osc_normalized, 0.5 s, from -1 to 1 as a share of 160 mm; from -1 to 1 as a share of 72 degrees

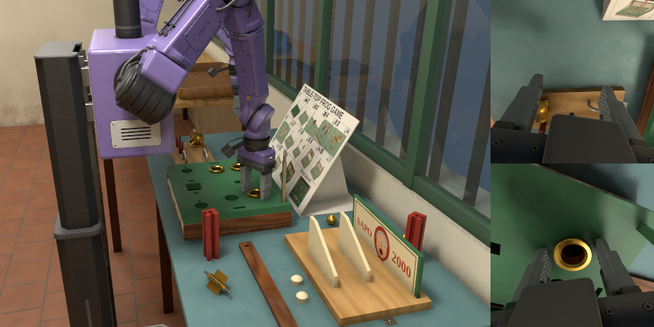R 344 -82 81, 0 0 -100, 52 -85 0, 58. L 401 369 172, 0 0 -100, -20 -98 0, 70. Base. Camera 30 -1231 653, 22 90 -38, 97 -24 0

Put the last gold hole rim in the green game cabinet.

[-0.005, -0.023, 0.201, 0.000, 0.000, 0.000, -0.24, 0.000, 0.000, 0.000, 0.000, 0.000, 0.000, -0.49, 0.000, 0.000, 0.000]
